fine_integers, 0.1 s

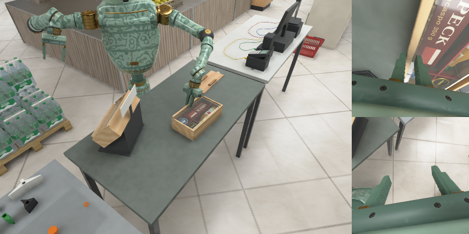R 391 -404 415, 46 -21 -86, 21 -92 34, 80. L 514 315 94, 20 -28 -94, 76 64 -3, 18. Base. Camera 1613 90 1020, -73 9 -68, 14 99 -2
39092,-40416,41480,27502,4086,6349,7973,51363,31515,9431,11857,25670,-2450,1755,0,0,0

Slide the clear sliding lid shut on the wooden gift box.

39105,-40403,41482,27503,4087,6346,7973,51688,31786,9375,11832,25671,-2408,1737,-10,5,0
